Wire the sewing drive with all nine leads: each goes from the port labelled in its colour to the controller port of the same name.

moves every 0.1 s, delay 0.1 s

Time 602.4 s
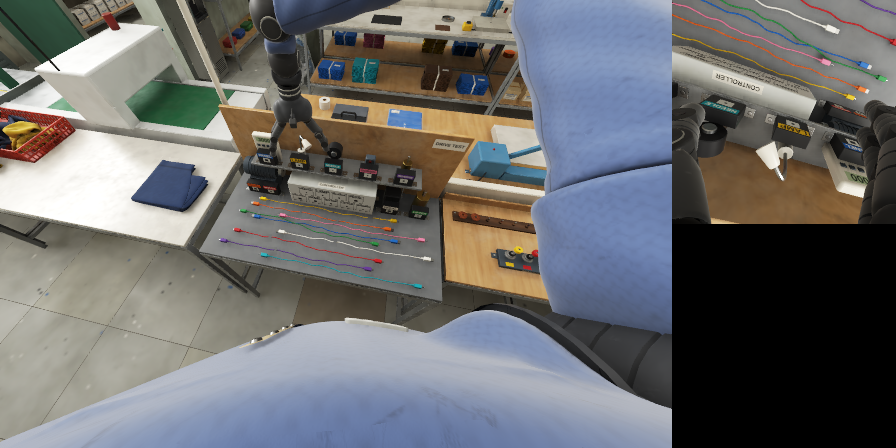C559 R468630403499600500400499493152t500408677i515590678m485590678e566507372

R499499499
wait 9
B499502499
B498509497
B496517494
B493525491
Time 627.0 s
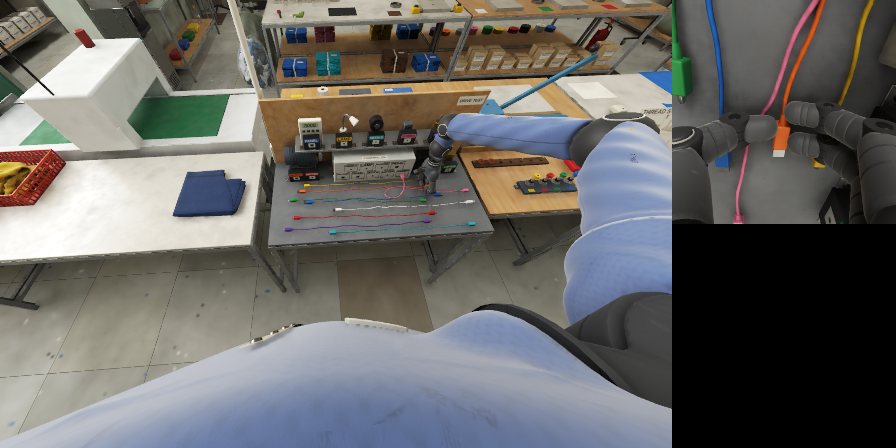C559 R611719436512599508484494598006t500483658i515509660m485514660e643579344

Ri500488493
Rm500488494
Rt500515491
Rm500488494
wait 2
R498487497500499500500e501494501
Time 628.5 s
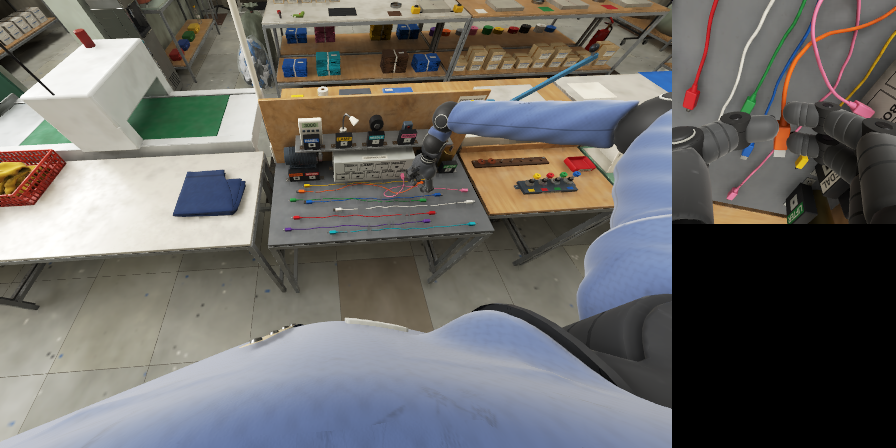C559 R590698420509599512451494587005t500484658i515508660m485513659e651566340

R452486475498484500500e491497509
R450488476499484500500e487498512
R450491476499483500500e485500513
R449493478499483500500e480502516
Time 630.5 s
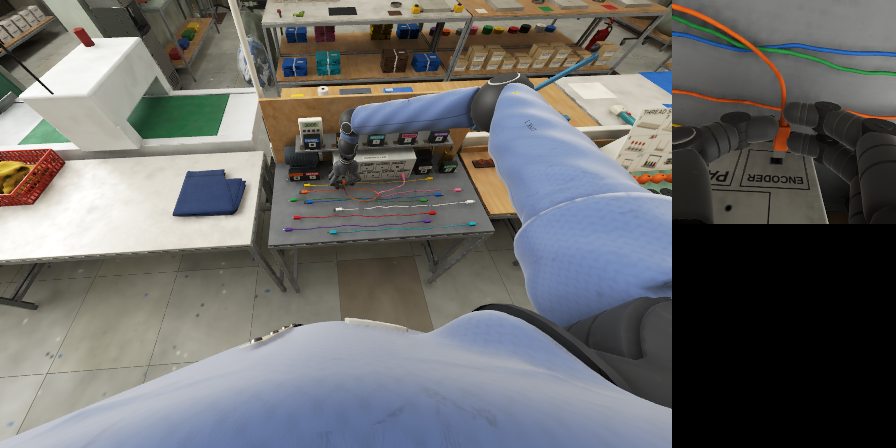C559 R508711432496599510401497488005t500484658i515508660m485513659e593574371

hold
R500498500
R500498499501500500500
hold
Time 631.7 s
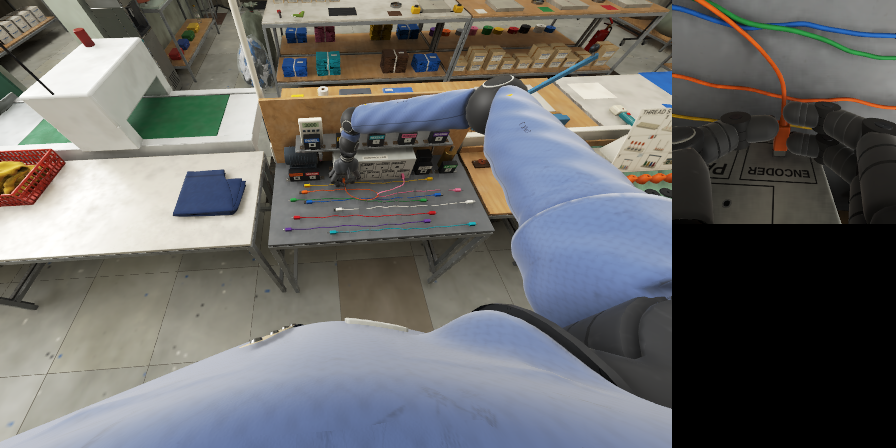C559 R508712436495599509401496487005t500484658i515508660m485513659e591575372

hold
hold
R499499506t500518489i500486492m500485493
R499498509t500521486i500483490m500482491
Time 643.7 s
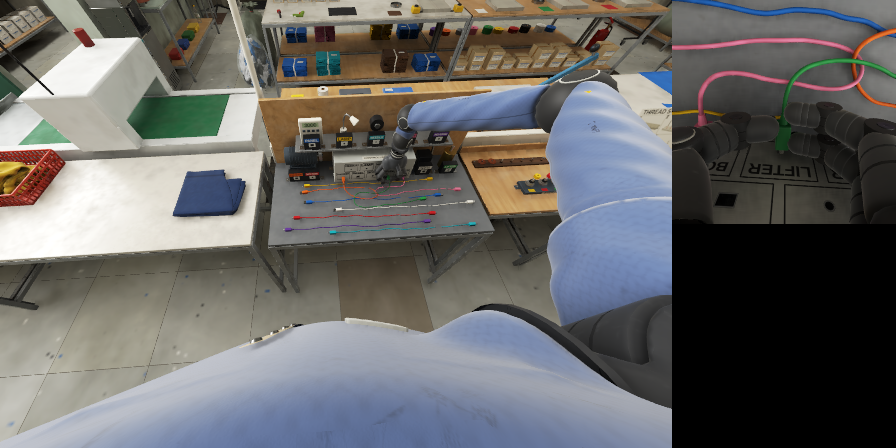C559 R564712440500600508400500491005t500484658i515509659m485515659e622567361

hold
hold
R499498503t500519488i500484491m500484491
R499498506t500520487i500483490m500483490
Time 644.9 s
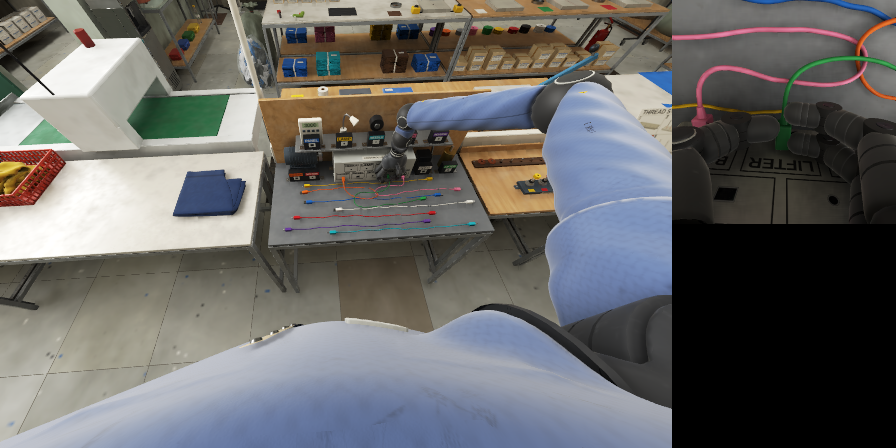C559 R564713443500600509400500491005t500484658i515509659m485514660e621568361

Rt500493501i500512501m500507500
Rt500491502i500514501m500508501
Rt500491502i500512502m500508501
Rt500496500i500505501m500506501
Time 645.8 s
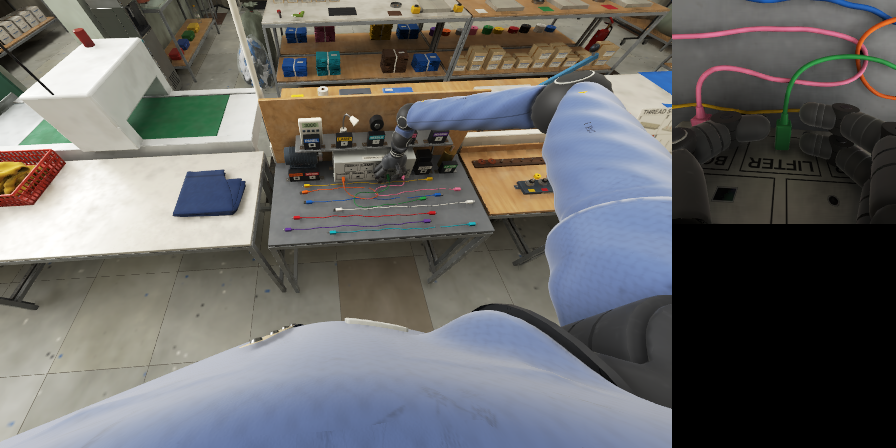C559 R564713442500600509400500491026t500476658i515523660m485526660e621568361

hold
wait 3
R499498498
Re495499503
hold
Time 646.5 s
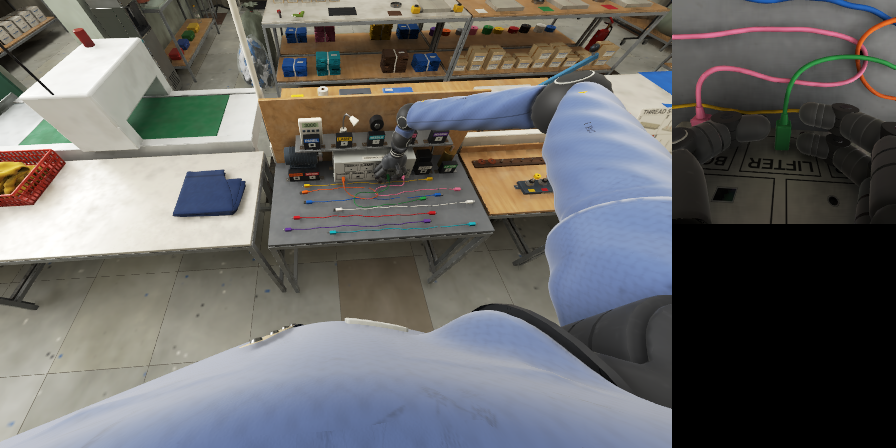C559 R564713442500600509400500491024t500476658i515523660m485523660e621568361

hold
R500498499
R500492497500501500500t500495500i500504500m500504500
R501482492500502500500
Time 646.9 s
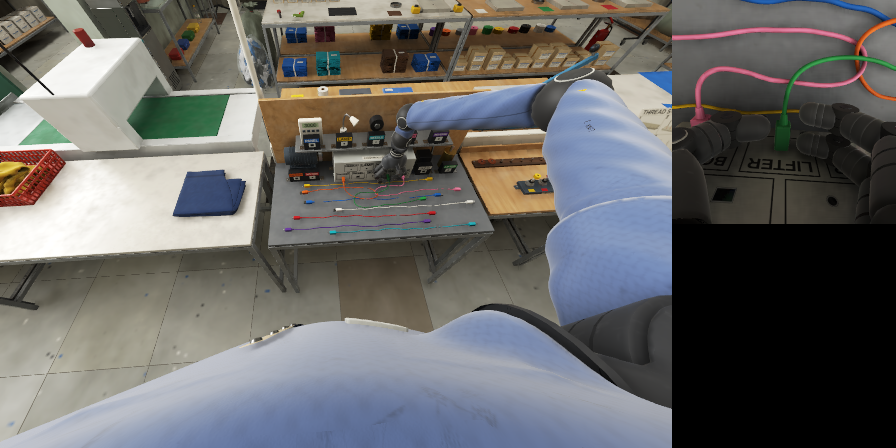C559 R564713442500600509400500491024t500476658i515523660m485523660e620567362

R504476486500506500500i500504500
R509477482500512500500t500499500
R514481480500516499500
R520484480500518499500
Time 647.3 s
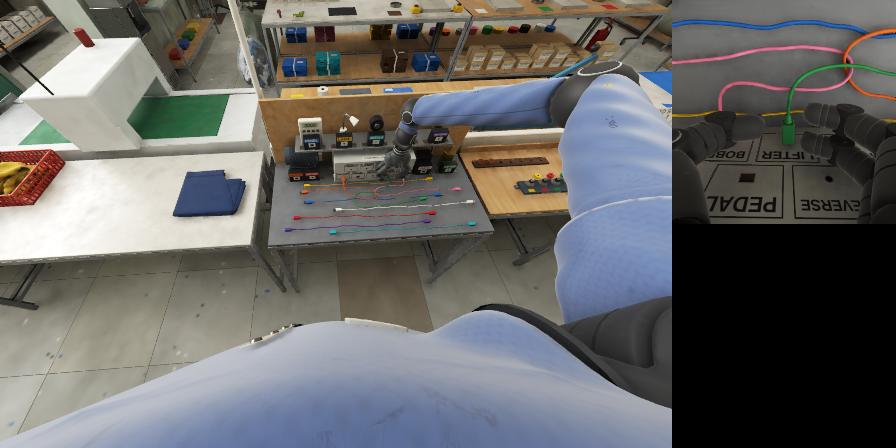C559 R566705437500600509400500501033t500471658i515527660m485527660e628563358

R523486483500519500500
R526488485500519500500e520497487
R528490487500519499500
R529491489500518499500
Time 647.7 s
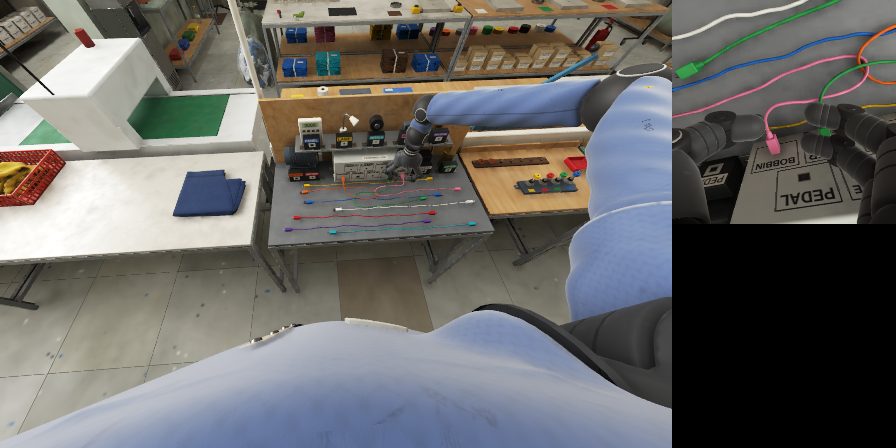C559 R577698430504600509405501530033t500472658i515527660m485527660e638560352

R530494490499518500500
R531496491500519500500
R531498492500519499500e513503488
R531500493500519499500e510501491
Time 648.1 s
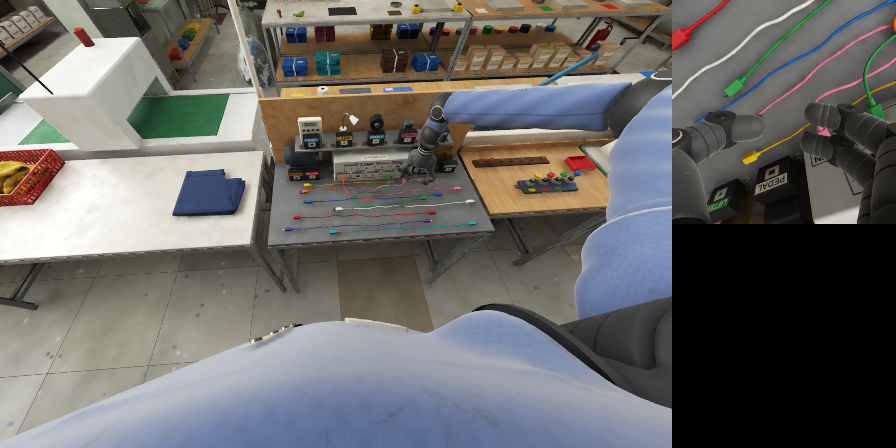C559 R591696426506599508417501556033t500472658i515527660m485527660e647560345

R530502495500518499500
R530504494500518499500
R530506495500519499500
R530510495500519499500
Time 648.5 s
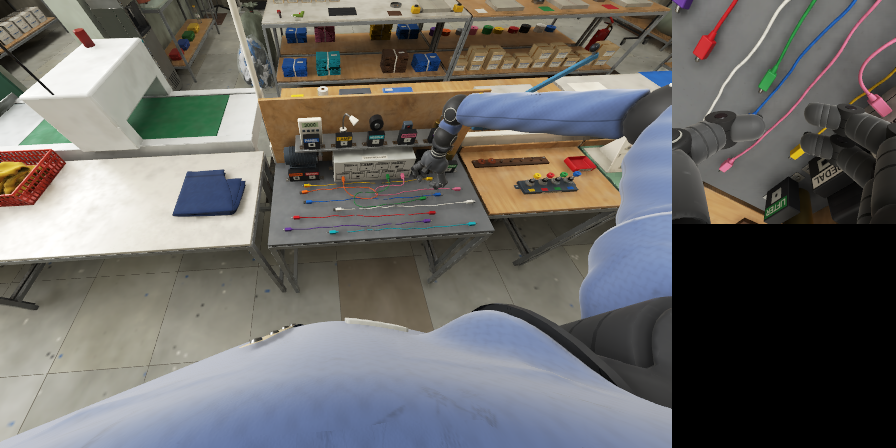C559 R605698424509599505436502577033t500472658i515527660m485527660e652561340

R527514495500518499500
R524518496500518499500
R517519497501516499500
R510516498501513499500e495511503
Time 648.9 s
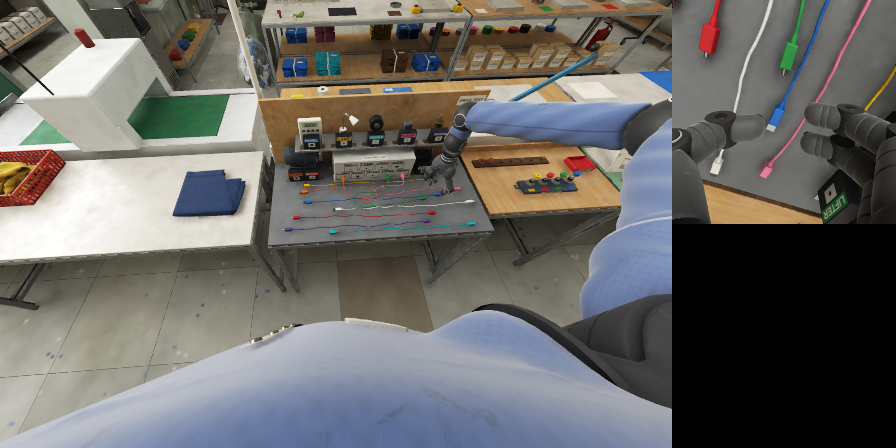C559 R617705422511599502461503592033t500472658i515527660m485527660e654566337

R505511498500508499500
R501503499500503500500
hold
R499498498
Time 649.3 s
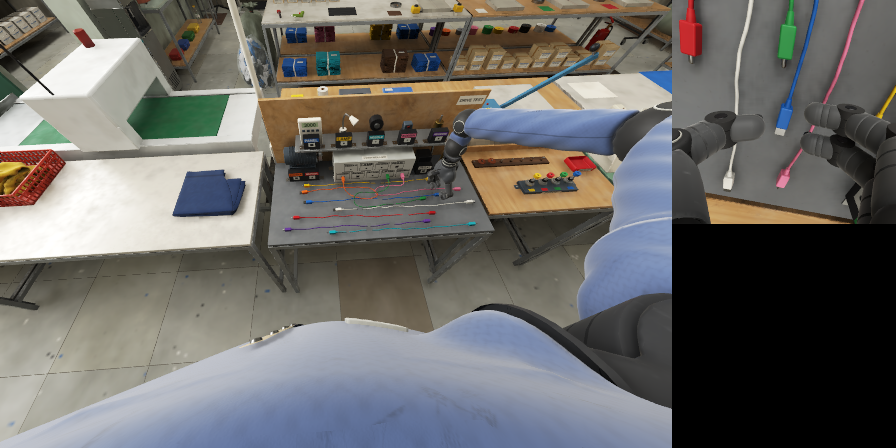C559 R621710422512599500474503597033t500472658i515527660m485527660e653569337

hold
R499502500t500506500i500495500m500495500
R499509501
R498512500i500495500m500495500
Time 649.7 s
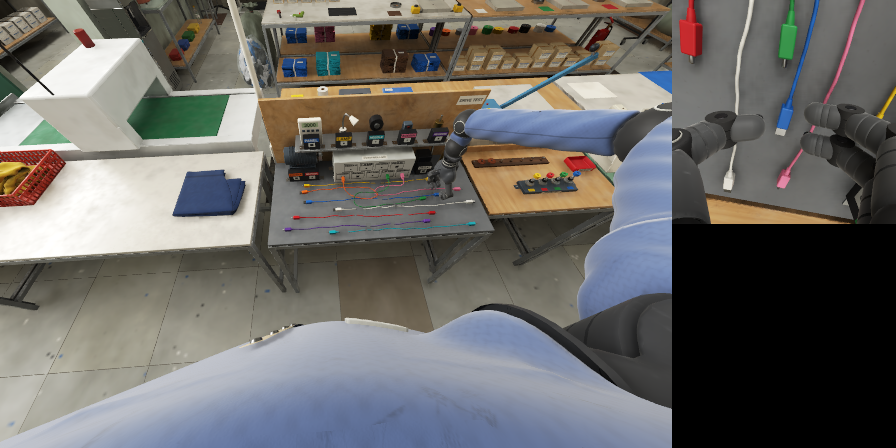C559 R621711422512599501474503597031t500473658i515526660m485526660e653569338

R498510499t500503500i500495500m500495500
R499506500i500495500m500496500
R499505499t500502500i500497500
R499505499t500500499i500498499
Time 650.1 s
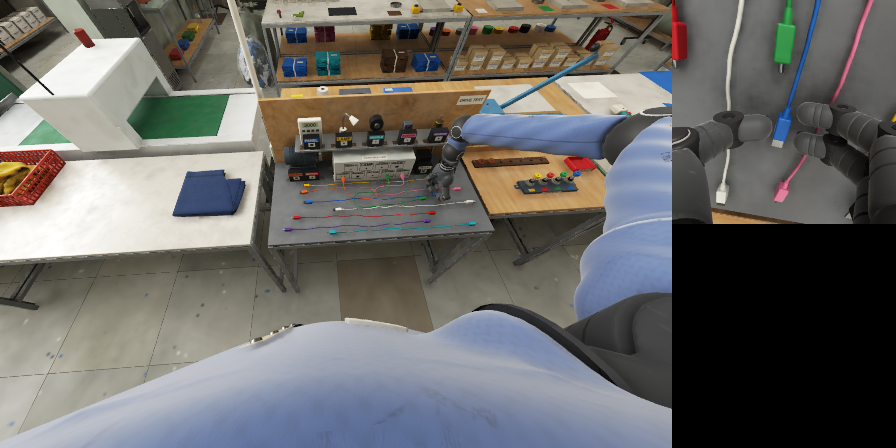C559 R621716422512599500474503596019t500478659i515520660m485520660e651572338

R499505499t500504498i500496498m500495498
R499503499t500500499i500498499m500499499
R499500499t500504499i500497499m500497499
Rt500500501i500502501m500502501
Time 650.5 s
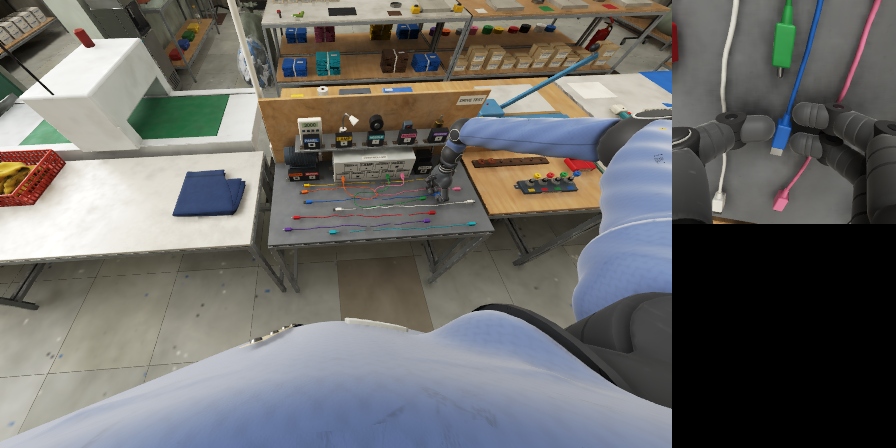C559 R620719422512599500474503596013t500481657i515516659m485516659e650574339

Rt500503501i500497501m500497501
Rt500504501i500496501m500496501
hold
Rt500499500i500495500m500501500
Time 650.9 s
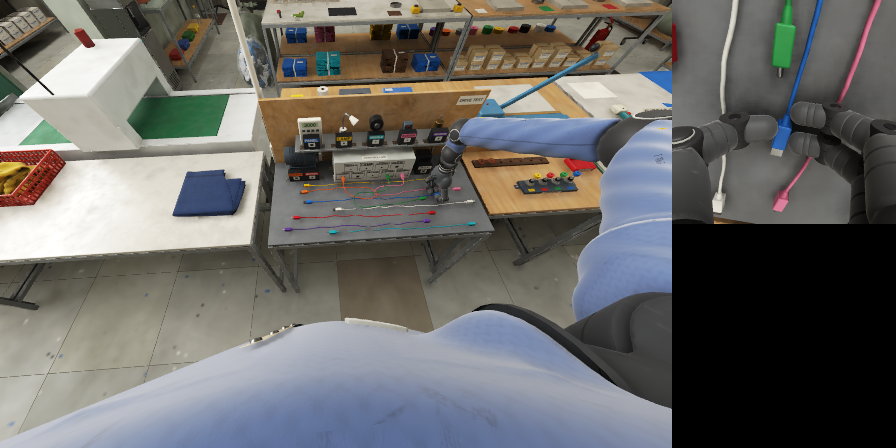C559 R620719422512599501474503596009t500483658i515514660m485514660e651574339

Ri500494500m500501500
Ri500494499
Ri500494499
Rt500501500i500499499m500499499
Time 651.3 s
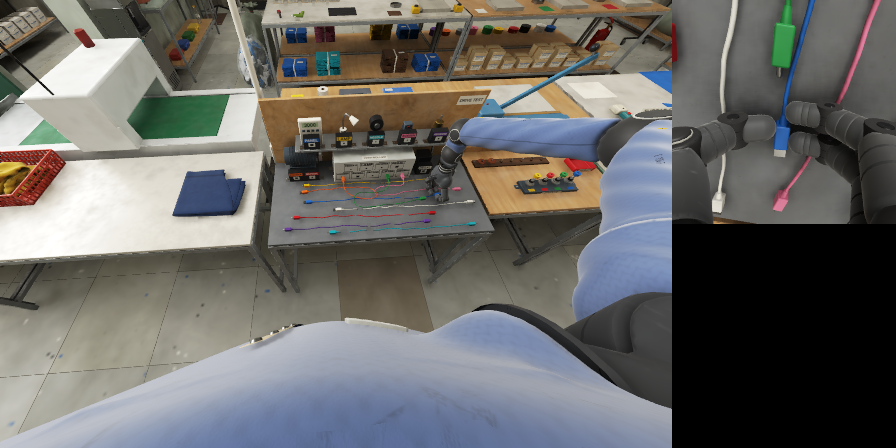C559 R620719422512599501474503596009t500481659i515510661m485515661e651574339

Rt500507497i500495497m500495497
Rt500513494i500491494m500490495
Rt500516491i500488492m500487493
Rt500514492
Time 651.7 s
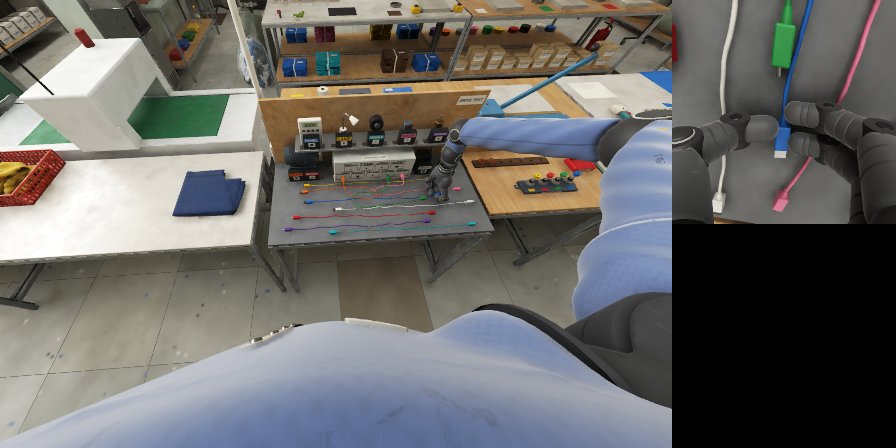C559 R620719422512599501474503596005t500484658i515509660m485514660e651574339

Ri500487493m500487494
Rt500514492
hold
R499496499
R497488498
R494477497500497500500
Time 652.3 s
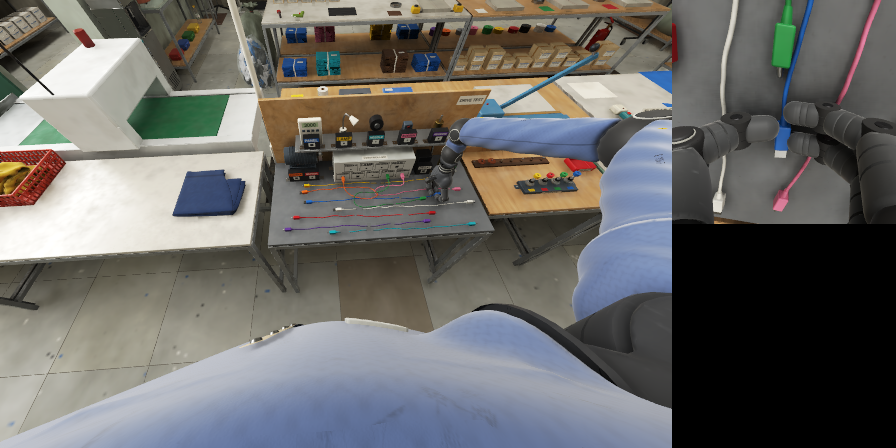C559 R620719422512599501474503596005t500484658i515509660m485514660e651574339

R485470493500492500500e505484498
R476467488501488500500e506482498
R467468484501486500500e505485498
R461473480500485500500e502489500
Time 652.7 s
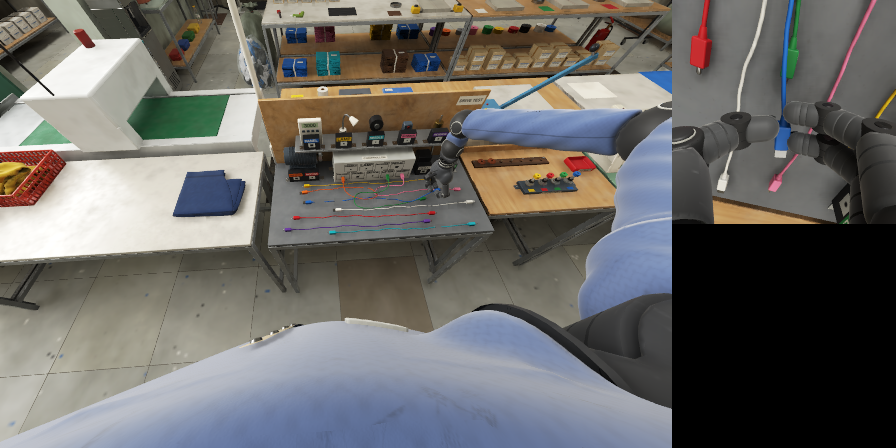C559 R614707420512599503464501593005t500484658i515508660m485514660e654567337

R458477478499485500500e499492502
R457480478499485501500e497493504
R456483478499484501500e495494506
R455486478499484500500e493495508
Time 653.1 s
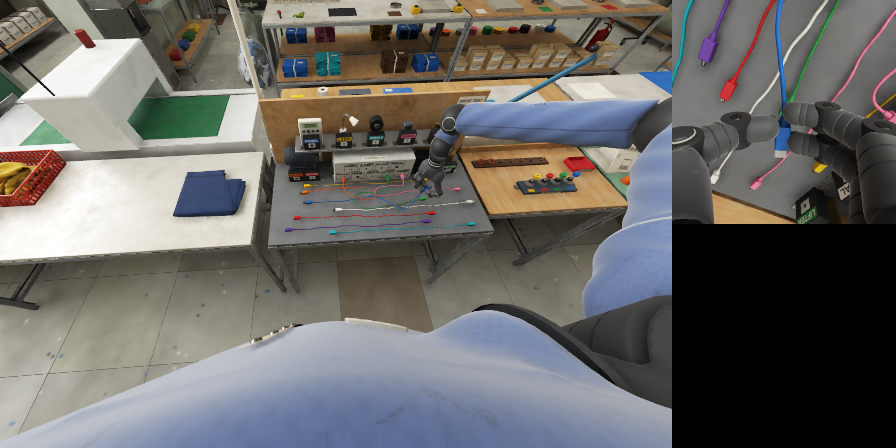C559 R597697411510599506443501582005t500484658i515508660m485514660e655562337

R453488479500485500500e490499510
R452490481500485501500e487501512
R452492482499485501500e485501514
R451494484499484501500e481500517
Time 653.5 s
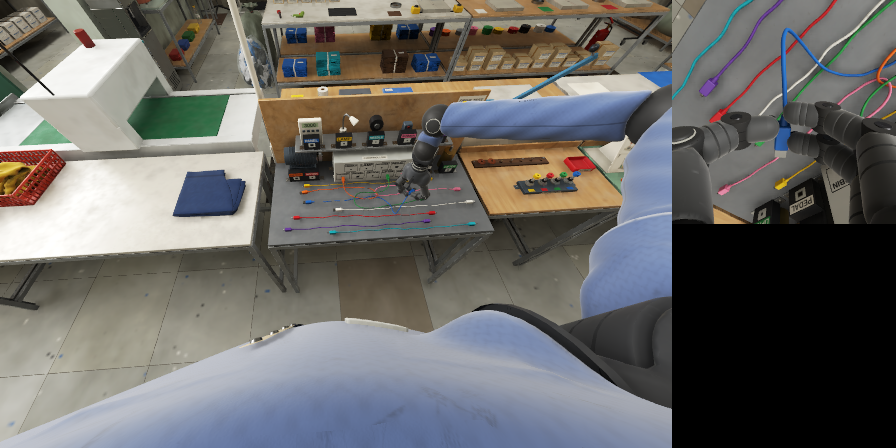C559 R576692402508599509425500566005t500484658i515508660m485514660e651560341

R451497487500484501500e478502518
R450499491500485501500e474504520
R449502496499485501500e470506522
R450506503499484501500e466508523
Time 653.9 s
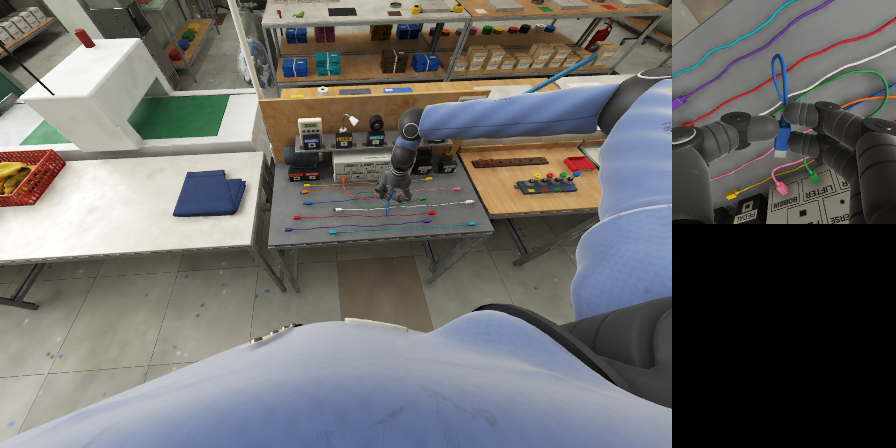C559 R555691397505599510411500546005t500484658i515508660m485514660e641561350

R454511512500484501500
R459515521500485501500
R468518530500485501500
R476520537501484501500e471509514
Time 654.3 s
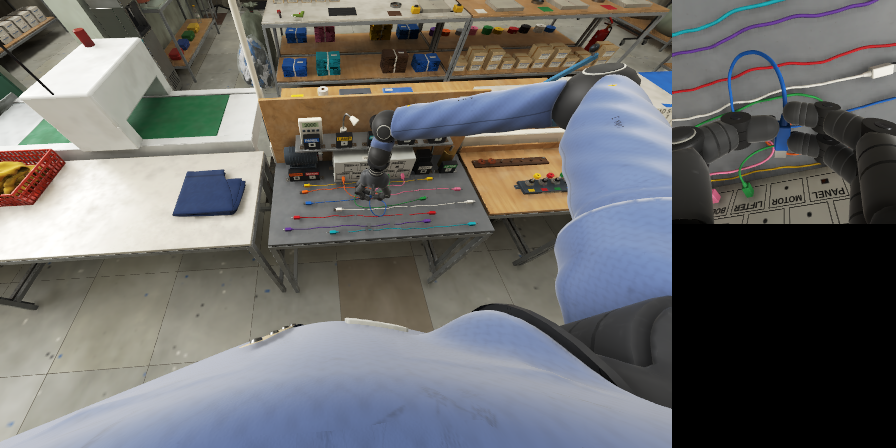C559 R535696402502600510403499524005t500484658i515508660m485514660e625564360

R485520542501485501500
R492519544501486501500
R497519542501488501500
R500516538501491501500
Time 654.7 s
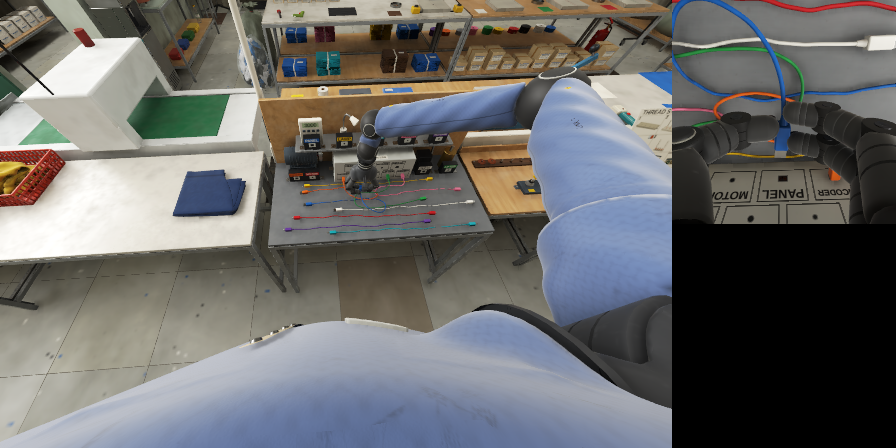C559 R527706420498600509400498500005t500484658i515508660m485514660e612569366

R501511531501494500500e480506507
R501507523501497500500
R501502512
hold
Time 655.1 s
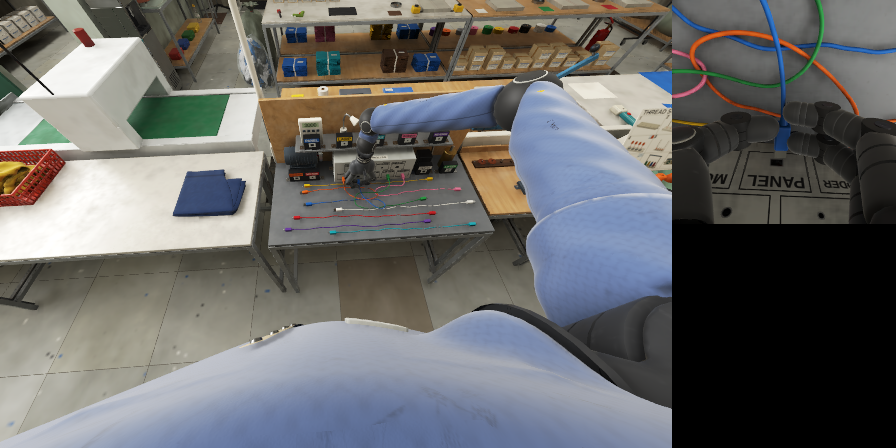C559 R527712434497600508401498490005t500484658i515508660m485514660e604571368

hold
hold
R499499501
R498499502501500501500
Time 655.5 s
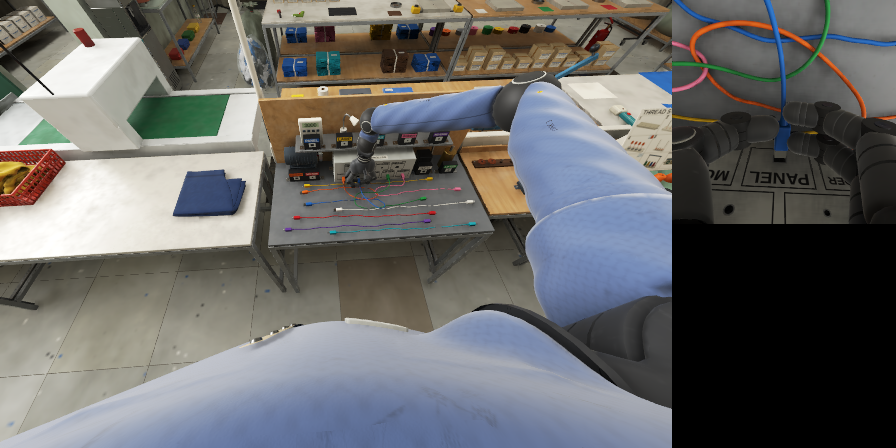C559 R527712435497600509401498490005t500484658i515508660m485514660e604571368

R498498503
R499498504
R499498505
R499498506
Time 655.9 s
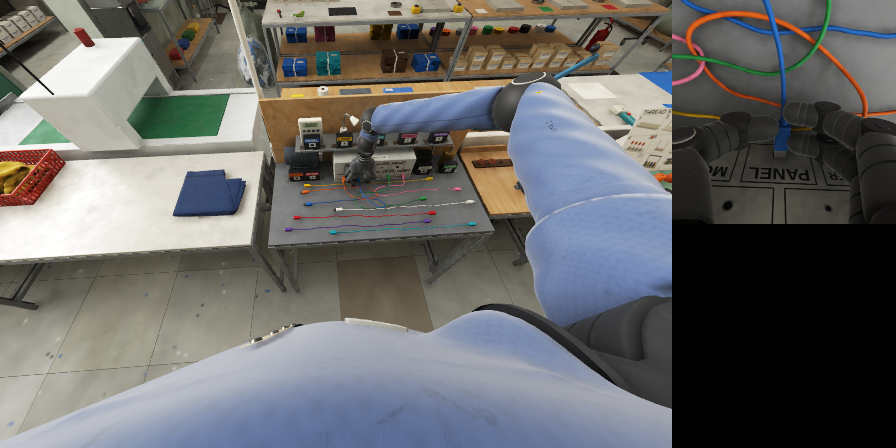C559 R527713436496599510401497490005t500484658i515508660m485514660e603572368

hold
hold
hold
R499499505t500518489i500485491m500485492
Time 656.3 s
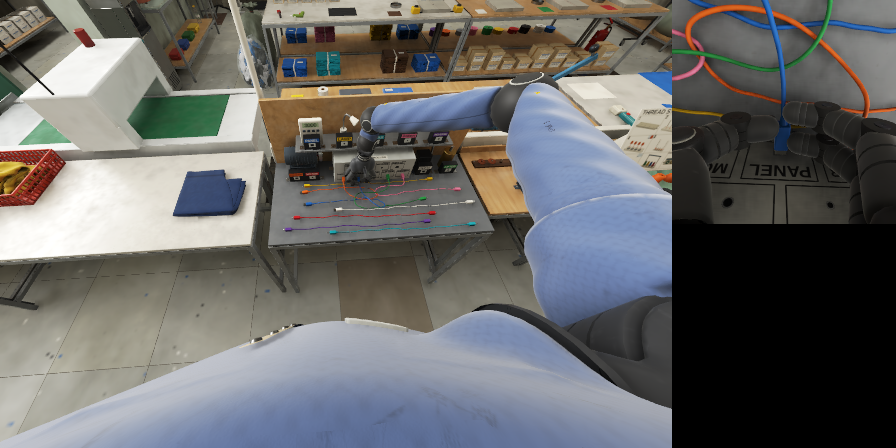C559 R527713438496599510401497490005t500484658i515508660m485514660e603572369

R499499508t500521486i500482489m500482490
R498498509m500481490
R498498510500501500500t500522486
hold
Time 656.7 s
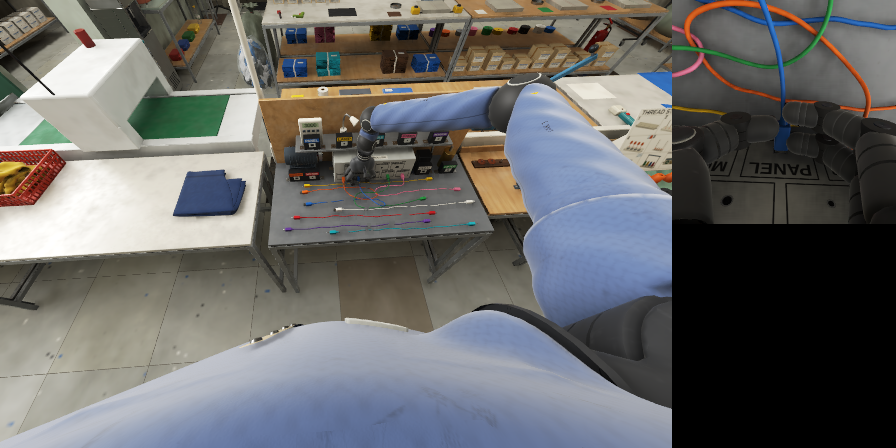C559 R527713439496599510401497490004t500484658i515508660m485513660e602572370

hold
R499499506
hold
R499499505
R499499502
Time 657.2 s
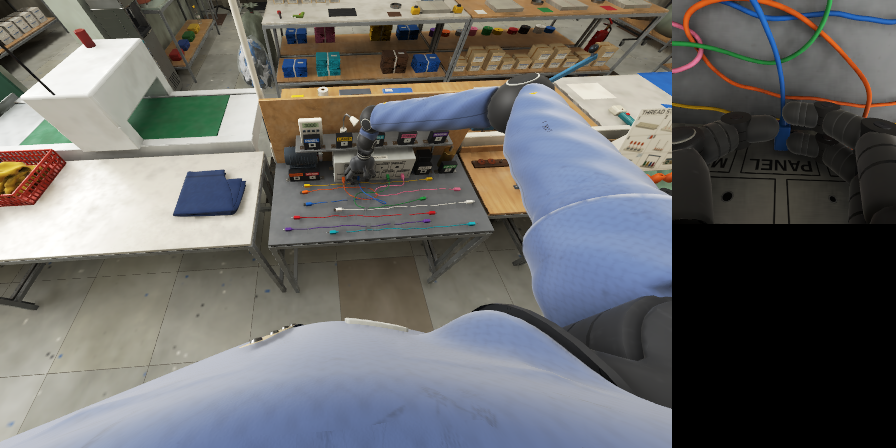C559 R527712440496599509400496491004t500484658i515508660m485513660e601573370

R499499500
R499499499t500515490i500490493m500488493
Rt500503497i500504498m500500497
Rt500493500i500514500m500508500
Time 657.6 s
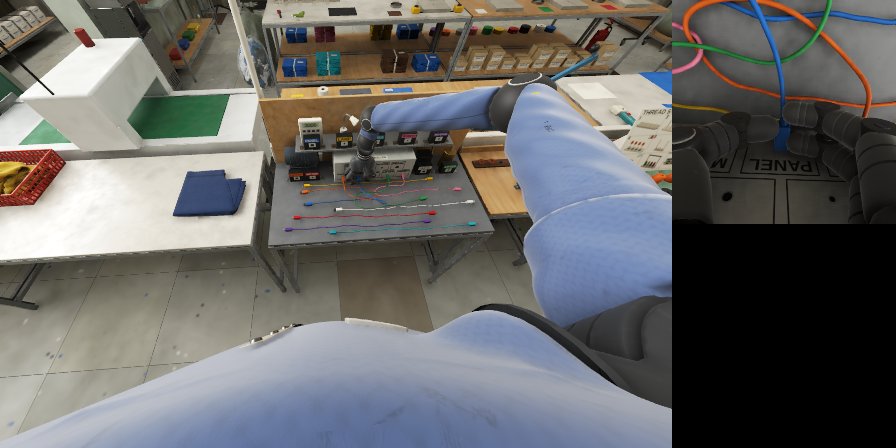C559 R527712439495599510400496491004t500484658i515508660m485514660e602572369

Rt500492501i500515501m500509501
Rt500491502i500512502m500509501
Rt500496501i500505501m500504501
Rt500499500i500501500m500501500
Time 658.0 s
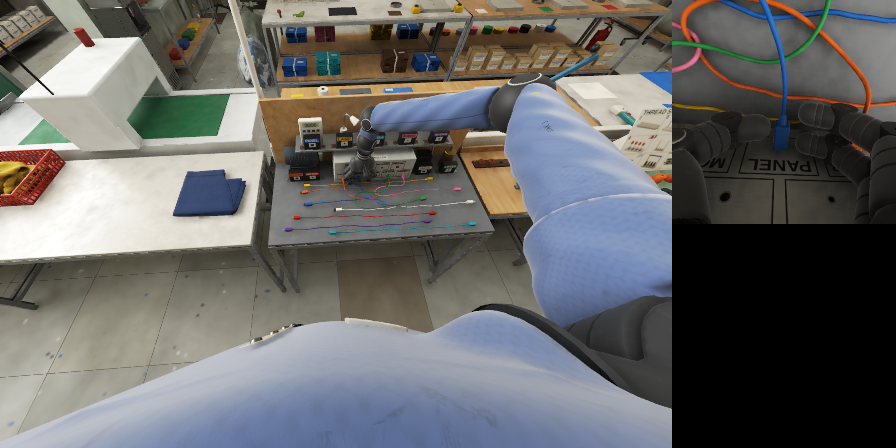C559 R527713439496599510400497491025t500475659i515523660m485523660e602572369

hold
hold
Rt500501500
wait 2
R500488494t500496500i500504500m500504500
R502477489500502500500
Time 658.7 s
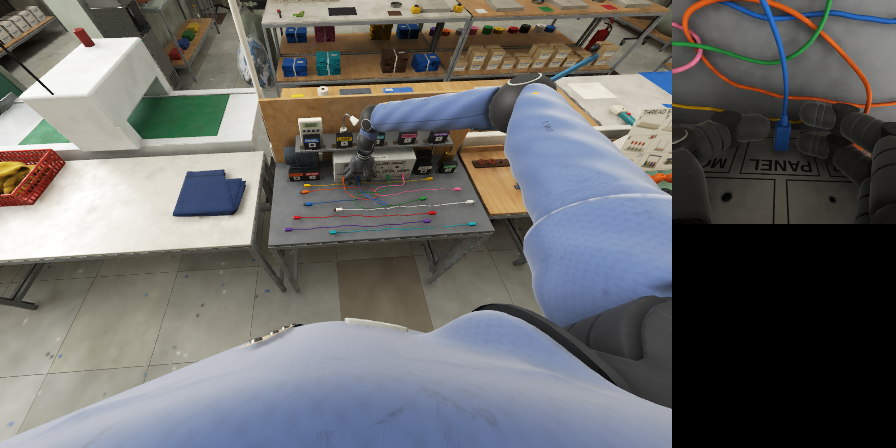C559 R527713439496599510400497491025t500476659i515523660m485523660e602572369

R508473482501508499500e517485496
R514476474500513498500
R521478471499516498500
R527481472499518498500
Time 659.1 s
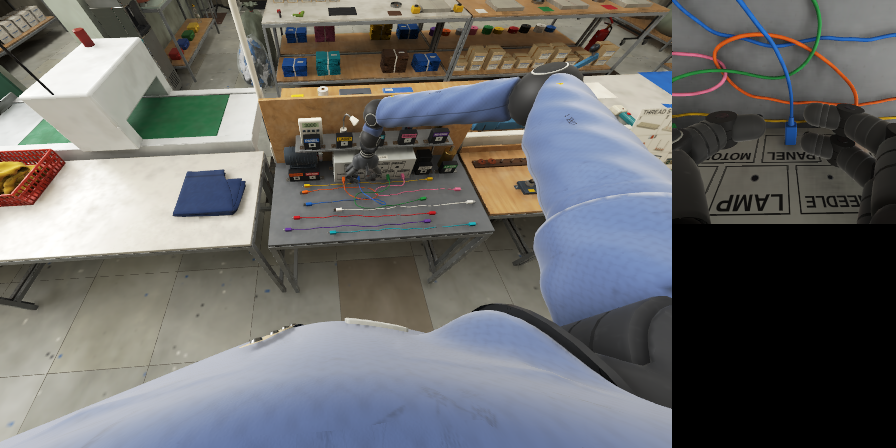C559 R530703432498599511400498502032t500472659i515527660m485527660e611566366

R531483474499518499500
R534486475499518498500
R536489476499518498500e526495486
R536490477499518498500
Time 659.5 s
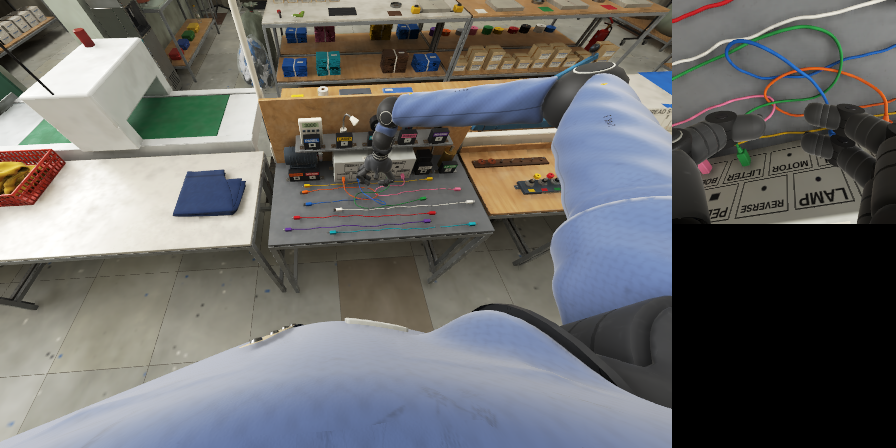C559 R544695420503599510404500529033t500472659i515527660m485527660e625564360

R538492479499518498500
R539495480498518498500
R539498481498518498500
R539499482498517498500e524499482
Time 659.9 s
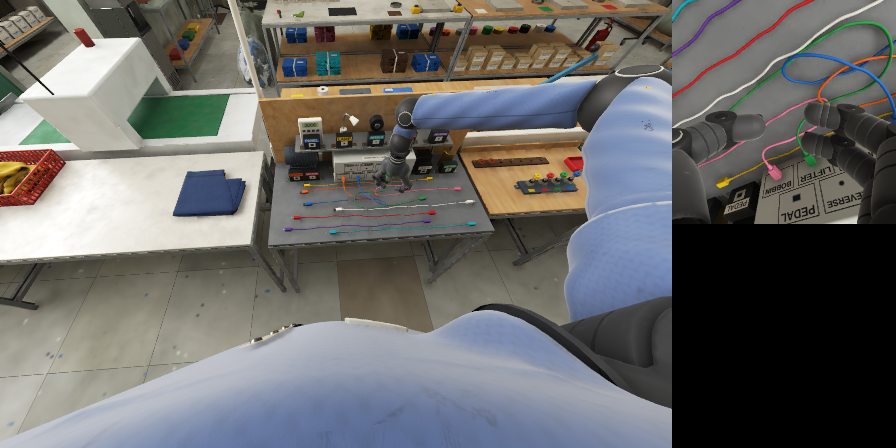C559 R562692411508599508416502555033t500472659i515527660m485527660e638562352

R540501483498517498500e523498482
R540503484499518499500e522502481
R540506484499518499500e522505480
R540508485498517499500e519505482
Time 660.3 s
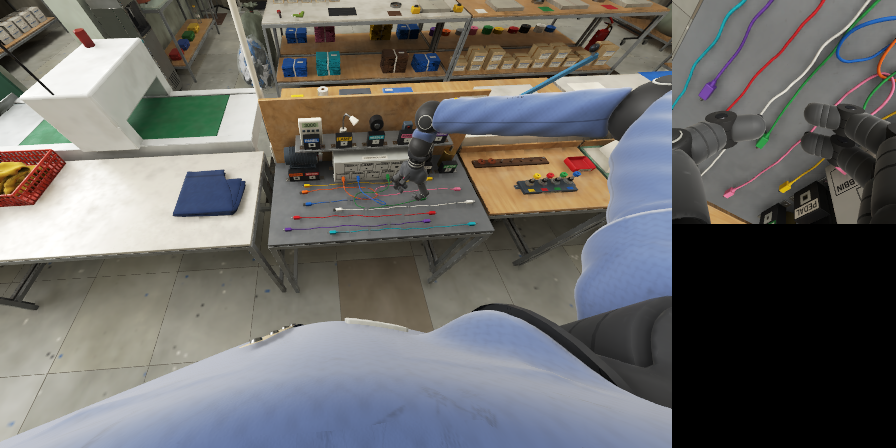C559 R580694404511599503434505575033t500472659i515527660m485527660e649562343

R539512486498518498500
R537515488498518498500
R534521489498517499500
R529524491499516499500
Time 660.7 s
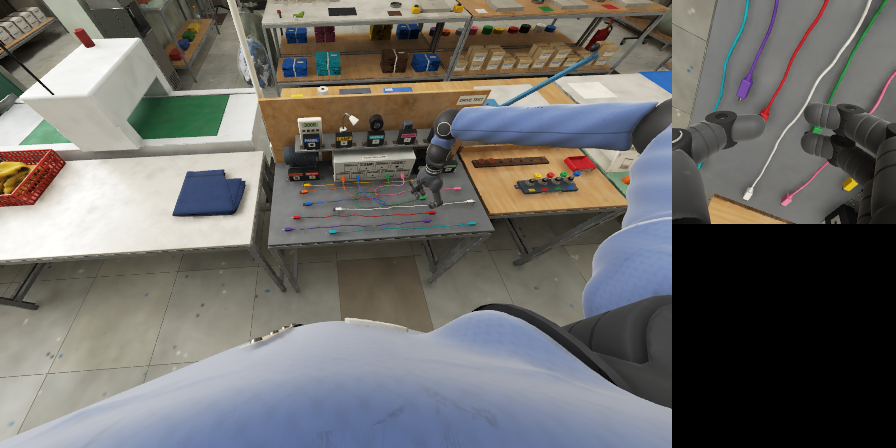C559 R598699398513599497457509590033t500472659i515527660m485527660e656564336

R520522494499513499500
R511518496500509500500
R503509498500505500500
hold
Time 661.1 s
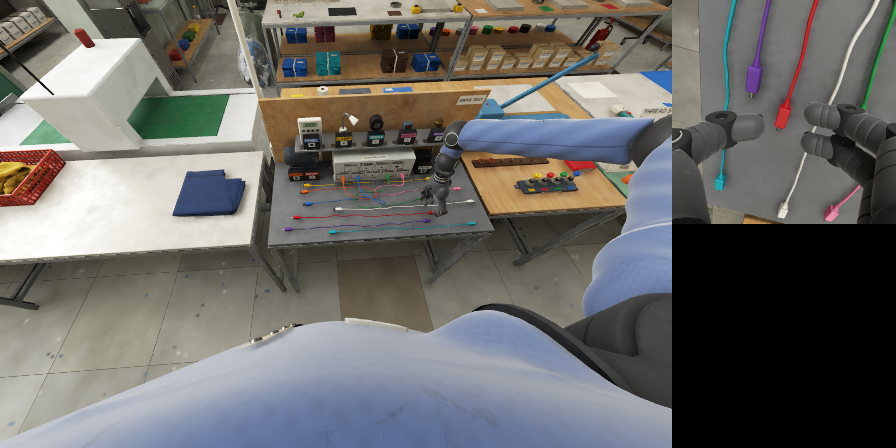C559 R607709396512599492476510597033t500472659i515527660m485527660e658569332

hold
hold
R500505498t500506500i500496500m500495500e497501503
R501512498t500507500i500495500
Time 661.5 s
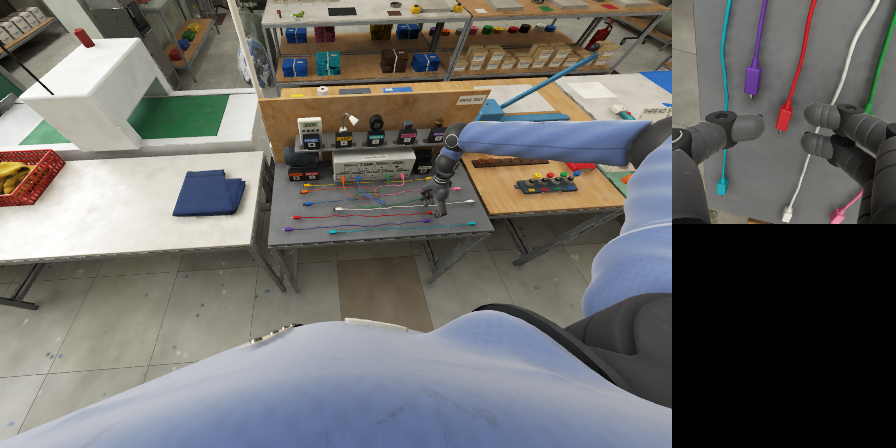C559 R608710395512599492478511597033t500472659i515527660m485527660e658570332

R500511499i500495500m500494500
R500508499i500495500m500494500
R500506499t500502500i500496500
R500505498t500499500i500499500m500499500
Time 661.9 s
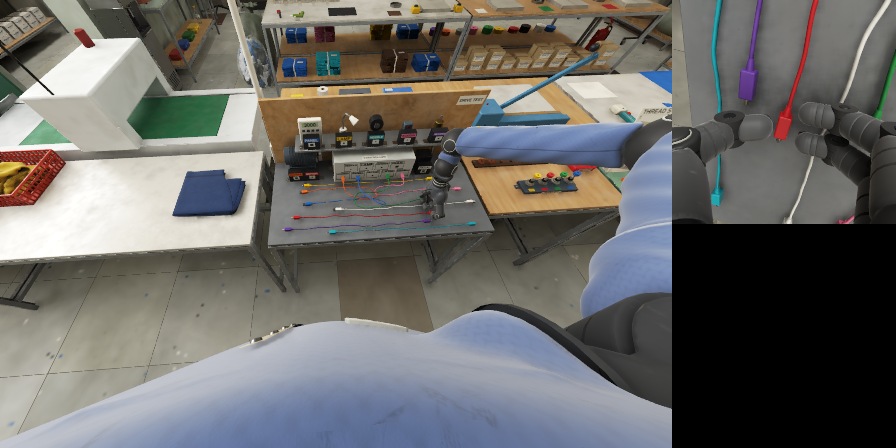C559 R608715395512599492478511597020t500478659i515521660m485521660e657572333

R499504499t500502498i500497499m500497498
R499504499t500501500i500499500m500499500
Rt500503499i500497499m500497499
Rt500506497i500495498m500495498
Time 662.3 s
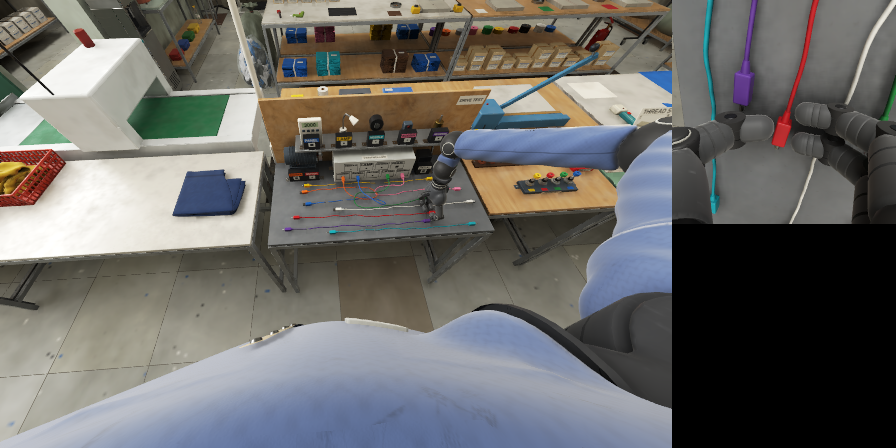C559 R608718395512599492478511597016t500480658i515518660m485518660e656573333

R499498499t500503500i500496500m500496500
Rt500503501i500496501m500496501
Rt500497502i500497501m500502501
Ri500496501
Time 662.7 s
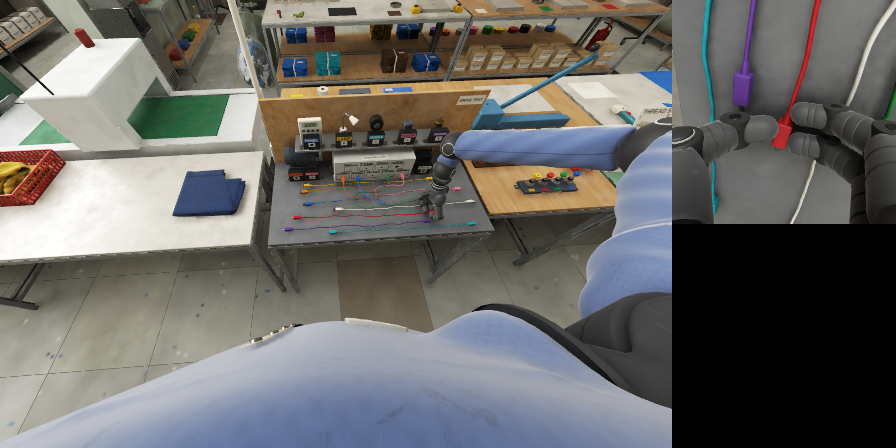C559 R608718395512599492478511597008t500483658i515515660m485514660e656573333

Ri500495500
Ri500495500
Rt500502500i500500499m500499500
Rt500505498i500498498m500497499
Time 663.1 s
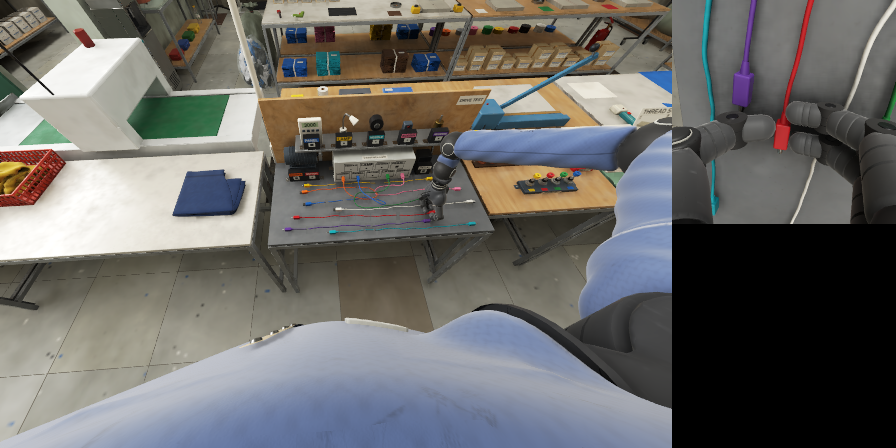C559 R608718395512599492478511597010t500480659i515510660m485516660e656573333

Rt500506498m500496499
Rt500505498i500497499
Ri500496498m500496498
Rt500505497
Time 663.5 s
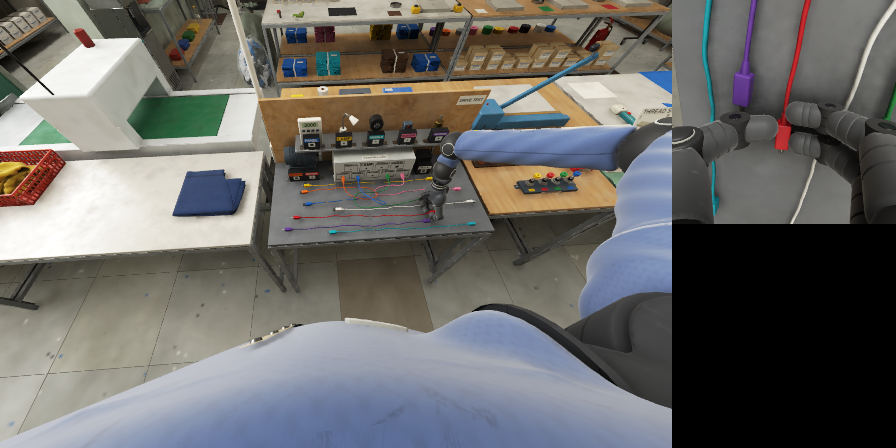C559 R608718395512599492478511597007t500483658i515510660m485515660e656573333

Rt500506497i500495498m500495498
R499497499
R498487500500499500500t500506497i500494497m500494497
R496477501501496500500t500507497
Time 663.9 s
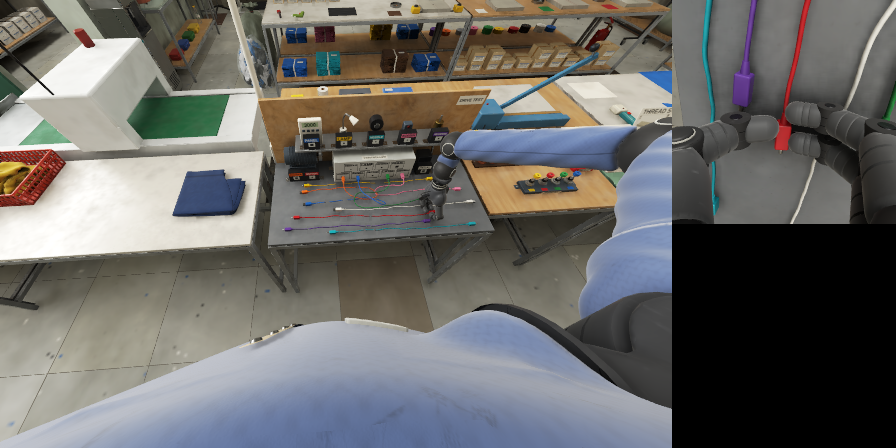C559 R608718395512599492478511597006t500484658i515510660m485515660e657573333

R491470503501490500500i500494497m500493497
R485468505501485500500t500508496e498485505
R479468508501482501500i500493496m500492496e495485508
R474471509500481501500t500509496i500492496e493485510
